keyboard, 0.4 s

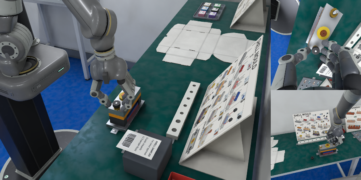R -90 555 655, 8 100 0, 100 -8 -4, 34, tips 0 -30 176, 30 27 178, 0 27 178, -30 26 178. Camera 670, -3 61 79, 100 5 0

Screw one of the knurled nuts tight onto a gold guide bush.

> r1 q38 x1
